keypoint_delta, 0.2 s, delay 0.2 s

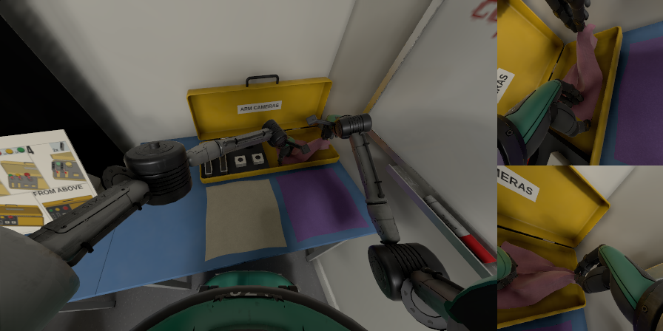R 298 442 493, 6 98 21, 27 -22 94, 0, tips 15 44 122, 20 56 125, 4 55 124, -13 52 121, -27 54 109. L 150 531 461, -1 100 -2, -60 -3 -80, 42, tips 15 -18 124, 21 -75 126, 4 -75 126, -13 -76 122, -28 -78 109. Base. Head 0 46. Camera 1315, 0 78 62, 100 0 0

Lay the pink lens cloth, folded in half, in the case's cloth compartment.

R500500500t502514494i500491497m499498499r500501500l500500500 L500510499t500500501i500500500m500501500r500501500l500500500 B500500500
